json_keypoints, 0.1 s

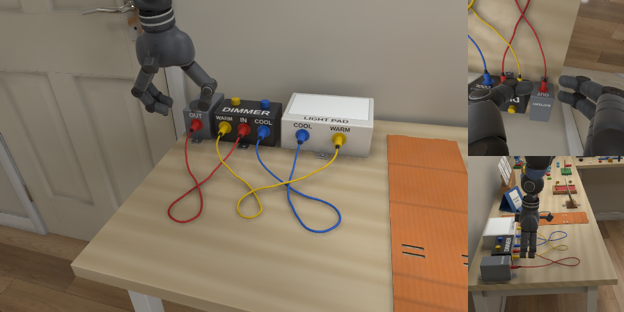R 783 167 869, 15 3 -99, -30 95 -2, 41, tips 0 -32 159, 15 30 160, -15 32 160. Camera 269 -295 1191, 70 46 -55, 51 -86 -7
{"arm": {"points": [765.3, 163.8, 987.8, 792.7, 138.4, 869.7, 774.3, 196.4, 868.7], "thumb": [0.0, -32.4, 158.8], "index": [15.2, 30.3, 160.3], "middle": [-15.2, 31.5, 160.3]}}

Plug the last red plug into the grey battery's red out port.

{"arm": {"points": [735.1, 149.1, 1003.4, 777.2, 135.3, 887.9, 758.5, 192.5, 889.9], "thumb": [0.0, -32.6, 158.9], "index": [15.2, 31.4, 160.3], "middle": [-15.2, 31.2, 160.5]}}
